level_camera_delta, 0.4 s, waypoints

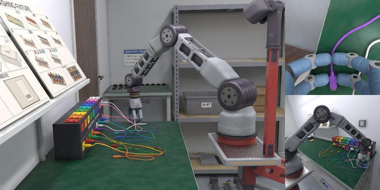R -50 479 1833, 2 100 1, 30 0 -95, 0, tips 18 -8 131, 18 6 131, -18 13 130, -18 -14 130. Base. Camera 476, 0 17 99, 100 2 0

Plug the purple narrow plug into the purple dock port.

R501504499500500500500t500507498i500493497m500495498r500505498 B500500500
